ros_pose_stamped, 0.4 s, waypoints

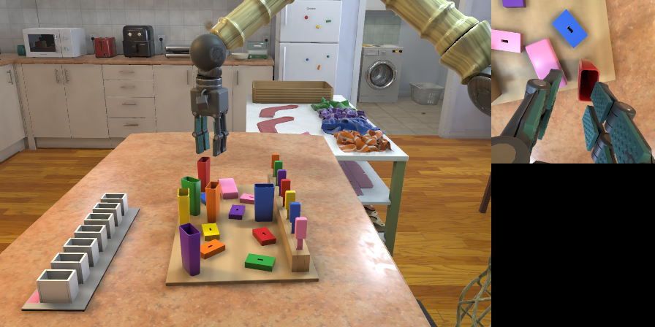R 712 -497 129, -1 0 -100, 68 -73 -1, 36. Base. Camera 1000 503 454, -34 -88 -34, -94 35 1
pose: {position: {x: 0.7123, y: -0.4971, z: 0.1291}, orientation: {x: -0.930, y: -0.367, z: 0.007, w: 0.001}}
gripper: {position: 0.0360}
base: {forward: 0.0000, left: 0.0000, turn_left: 0.000}

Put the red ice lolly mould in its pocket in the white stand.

pose: {position: {x: 0.7340, y: -0.5001, z: 0.1242}, orientation: {x: -0.880, y: -0.474, z: 0.005, w: -0.001}}
